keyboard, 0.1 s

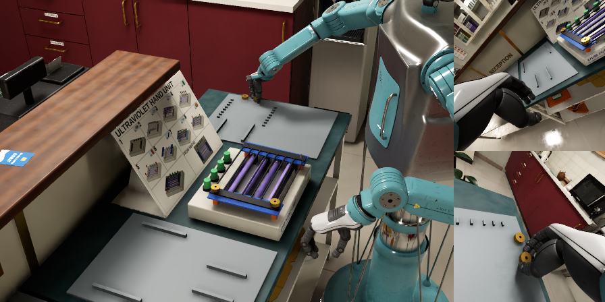R 96 1046 1921, 0 100 0, -29 0 96, 23, tips 15 27 124, 23 65 125, 7 64 125. L 200 867 883, 0 100 0, 99 0 -15, 29, tips 15 -25 124, 23 -69 125, 7 -69 125. Base. Camera 1070, -1 56 83, 100 2 0

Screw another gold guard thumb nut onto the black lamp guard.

R> r2 x18 thumb 0 4 -1 index -1 -2 0 middle -1 -1 -1
